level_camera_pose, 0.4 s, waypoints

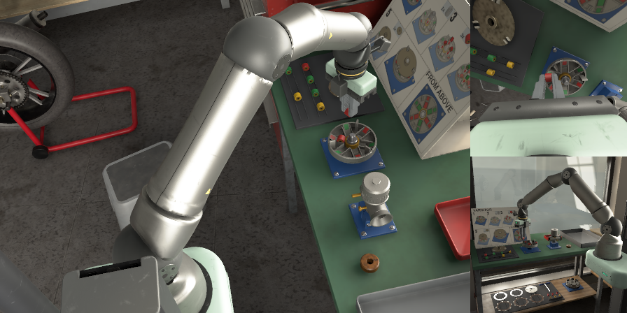R 136 944 871, 0 100 0, 61 0 -80, 13. Base. Camera 1042, -11 78 62, 99 14 0
R534736468500600500561500420013 B500500500

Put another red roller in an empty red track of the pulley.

R539741459500600500563500423000
